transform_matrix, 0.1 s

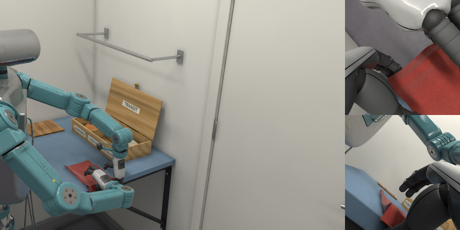R 379 -8 824, -30 70 -64, -26 59 76, 71, tips 15 4 124, 21 89 125, 4 90 125. L 464 31 821, -27 64 -72, -29 66 69, 71, tips 15 -4 125, 21 -89 126, 4 -89 126. Base. Camera 191 -1362 1675, 34 87 -36, 94 -33 9
right matrix: -0.919 -0.259 -0.298 0.379 -0.395 0.590 0.704 -0.008 -0.007 0.765 -0.644 0.824; gripper: 0.071; thumb: 0.015 0.004 0.124; index: 0.021 0.089 0.125; middle: 0.004 0.090 0.125
left matrix: -0.919 -0.286 -0.272 0.464 -0.395 0.660 0.639 0.031 -0.003 0.694 -0.720 0.821; gripper: 0.071; thumb: 0.015 -0.004 0.125; index: 0.021 -0.089 0.126; middle: 0.004 -0.089 0.126
base: 0.000 0.000 0.000

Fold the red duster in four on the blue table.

right matrix: -0.919 -0.258 -0.299 0.380 -0.395 0.589 0.705 -0.009 -0.006 0.766 -0.643 0.830; index: 0.021 0.090 0.125
left matrix: -0.919 -0.286 -0.273 0.465 -0.395 0.660 0.639 0.030 -0.002 0.695 -0.719 0.827
